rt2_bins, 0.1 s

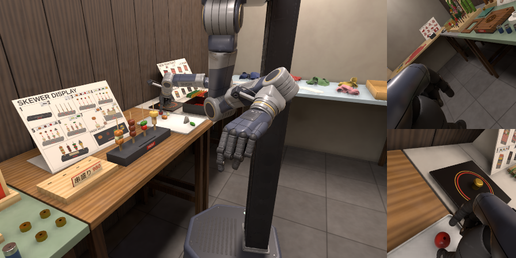R 476 -378 43, 22 5 -97, 22 -98 0, 25, tips 15 19 124, 15 75 125, 6 44 74, -10 40 66, -21 39 59. L 39 499 212, 20 28 -94, -54 -77 -34, 25, tips 15 -19 124, 15 -75 126, 6 -44 74, -10 -41 66, -21 -39 59. Base. Camera 40 967 497, 16 -91 -39, -99 -17 -1

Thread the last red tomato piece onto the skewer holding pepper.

0 128 128 124 128 128 128 199 128 132 128 128 125 128 128 128 128 128 128 128 128 128 128 128 128 128 128 128 128 186 128 128 128 128 128 128 128 128 128 128 128 128 128 128 128 128 128 128
